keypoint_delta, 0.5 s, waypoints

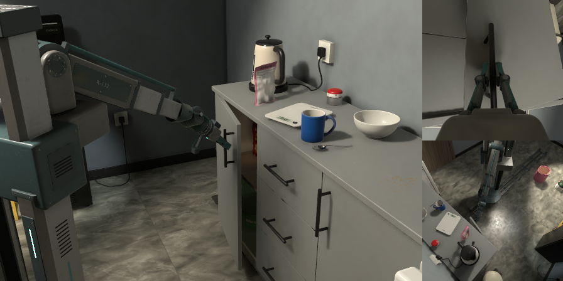R 35 764 1731, 55 71 44, -62 -1 79, 11. Base. Camera 1004, -1 39 92, 100 3 0

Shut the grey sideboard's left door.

R578501504482500525490500505 B500500500
